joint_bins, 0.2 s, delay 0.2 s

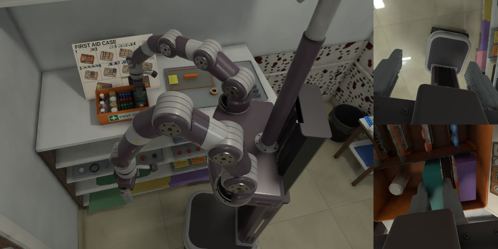R joints 25 62 21 54 2 44 -45, 527 -404 84, 0 2 -100, 33 -95 -2, 22. L joints -2 23 20 108 0 29 2, 419 179 212, 0 0 -100, 0 -100 0, 94. Torso joints 816. Base. Camera 195 598 1168, 5 -60 -80, -99 -10 2

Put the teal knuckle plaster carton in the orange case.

128 130 128 127 128 127 128 33 128 128 128 128 128 128 128 255 128 128 128 128
